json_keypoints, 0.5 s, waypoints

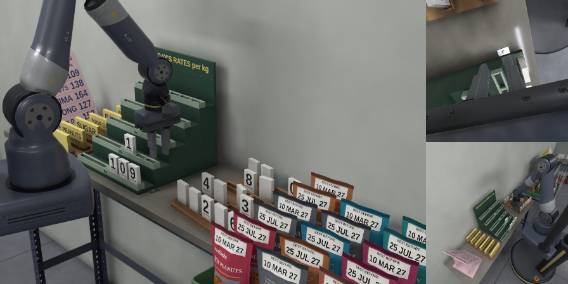R 373 26 120, 0 1 -100, -97 -23 0, 27. Base. Camera -165 -1448 762, 40 84 -37, 90 -43 -2
{"arm": {"points": [372.8, 24.5, 240.2, 395.4, 31.3, 120.2, 349.9, 20.5, 120.2]}, "base": [0.0, 0.0, 0.000]}

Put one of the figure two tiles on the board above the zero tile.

{"arm": {"points": [386.6, -92.0, 218.7, 410.5, -87.3, 98.9, 364.5, -95.6, 98.5]}, "base": [0.0, -0.1, 0.000]}
